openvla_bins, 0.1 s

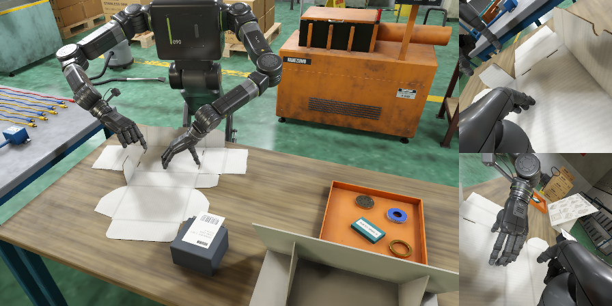R -336 -28 1196, 25 85 47, 84 5 -54, 61, tips 15 -5 124, 15 99 125, 6 44 74, -10 40 66, -22 39 59. L -177 35 1266, 0 82 57, 100 -1 2, 96, tips 15 12 123, 21 -106 124, 4 -106 125, -13 -107 122, -28 -104 102. Base. Camera 778, -4 -81 -59

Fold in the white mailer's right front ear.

125 115 140 124 129 118 162 128 128 128 128 128 128 128 128 128 128 128 128 128 128 128 128 128 128 128 128 128 234 128 128 128 128 128 128 128 127 128 128 128 128 128 128 128 128 128 128
